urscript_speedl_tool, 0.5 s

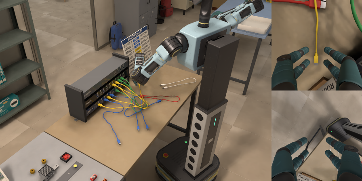R 596 990 1952, 0 100 0, 4 0 -100, 44, tips 19 -30 131, 19 30 131, -19 30 131, -19 -30 131. L 30 1178 1717, 0 100 0, -100 0 -8, 35, tips 19 25 131, 19 -26 131, -19 -26 131, -19 26 131. Base. Camera 1219, 0 59 81, 100 0 0

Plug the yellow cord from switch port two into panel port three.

speedl(in_tool([0.000, 0.000, 0.000, 0.00, 0.00, 0.00]), a=5) # right
rq_move(153) # right
set_thumb([0.000, 0.000, 0.000]) # right
set_index([0.000, 0.000, 0.000]) # right
set_middle([0.000, 0.000, 0.000]) # right
set_ring([0.000, 0.000, 0.000]) # right
speedl(in_tool([-0.001, 0.000, 0.036, 0.00, 0.00, 0.00]), a=5) # left
rq_move(205) # left
set_thumb([0.000, -0.009, 0.000]) # left
set_index([0.000, 0.009, 0.000]) # left
set_middle([0.000, 0.008, 0.000]) # left
set_ring([0.000, -0.009, 0.000]) # left
set_base([0.000, 0.000, 0.000])
